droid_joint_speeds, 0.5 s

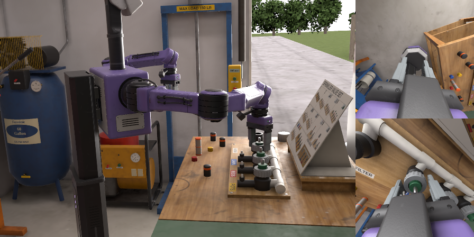R joints 89 61 88 97 -58 -105 55, 523 -309 77, 0 0 -100, 24 -97 0, 67. L joints 132 79 62 126 -36 -119 116, 390 310 187, 0 0 -100, 50 -87 0, 41. Torso joints 750. Base. Camera -308 -1578 553, 35 91 -23, 93 -37 -4

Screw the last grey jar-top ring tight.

[-0.18, -0.02, 0.23, -0.01, -0.01, -0.13, -2.01, 0.29, 0.00, 0.00, 0.00, 0.00, 0.01, -0.01, 0.00, 0.56, -0.003, 0.000, 0.000, 0.000]
